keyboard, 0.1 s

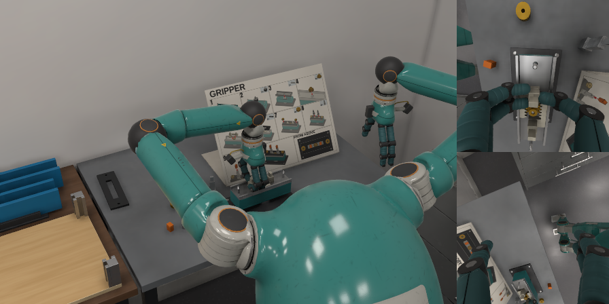R 415 872 1276, 0 100 -1, 20 -1 -98, 126, tips 0 -75 146, 12 74 147, -12 74 147. L 68 988 1240, 2 100 -4, -47 4 88, 10, tips 0 16 129, 12 -12 131, -12 -12 130. Base. Camera 1060, 0 57 82, 100 0 0

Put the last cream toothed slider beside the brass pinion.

L> x10 thumb 0 2 2 middle 0 -1 0
